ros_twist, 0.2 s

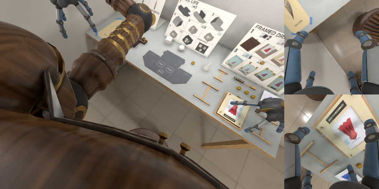R 553 -485 47, 0 0 -100, 98 -21 0, 186, tips 0 -103 179, 132 0 169, 0 103 179, -132 0 169. L 501 639 316, 0 0 -100, 0 -100 0, 195, tips 0 110 179, 110 0 179, 0 -110 179, -110 0 179. Base. Camera 91 26 733, 38 20 -90, 45 -89 0

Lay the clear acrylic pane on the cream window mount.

right_twist: {linear: {x: 0.041, y: 0.199, z: 0.001}, angular: {x: 0.00, y: 0.00, z: 0.00}}
right_gripper: {position: 0.172}
right_thumb: {thumb_x: 0.000, thumb_y: 0.000, thumb_z: 0.000}
right_index: {index_x: 0.000, index_y: 0.000, index_z: 0.000}
right_middle: {middle_x: 0.000, middle_y: 0.000, middle_z: 0.000}
right_ring: {ring_x: 0.000, ring_y: 0.000, ring_z: 0.000}
left_twist: {linear: {x: 0.001, y: 0.001, z: -0.001}, angular: {x: 0.00, y: 0.00, z: 0.00}}
left_gripper: {position: 0.195}
left_thumb: {thumb_x: 0.000, thumb_y: 0.000, thumb_z: 0.000}
left_index: {index_x: 0.000, index_y: 0.000, index_z: 0.000}
left_middle: {middle_x: 0.000, middle_y: 0.000, middle_z: 0.000}
left_ring: {ring_x: 0.000, ring_y: 0.000, ring_z: 0.000}
cmd_vel: {linear: {x: 0.000, y: 0.000}, angular: {z: 0.00}}
